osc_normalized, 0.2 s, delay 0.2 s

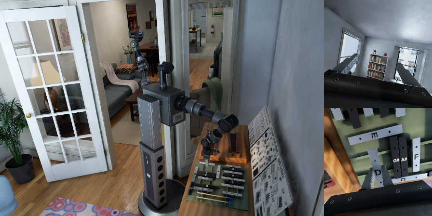R 105 -449 68, 1 -2 -100, -84 -54 0, 21. L 175 490 1028, -63 -71 33, -75 66 -3, 110. Base. Camera -1086 -1409 1241, 57 71 -40, 76 -64 -6

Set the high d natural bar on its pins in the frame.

[0.236, -0.017, 0.064, 0.005, 0.007, 0.014, 0.78, 0.000, 0.000, 0.000, 0.000, 0.000, 0.000, -1.00, 0.000, 0.000, 0.000]
